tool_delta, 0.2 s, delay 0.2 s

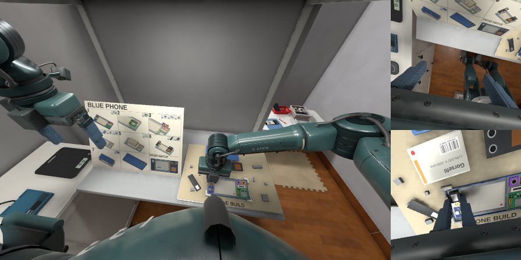R 67 506 250, 0 100 0, 99 0 -14, 17. L -289 238 216, 1 100 0, 99 -1 -12, 110. Base. Camera 543, 0 68 73, 100 0 0

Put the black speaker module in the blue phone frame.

R500500502500500500498 L500500500 B500500500
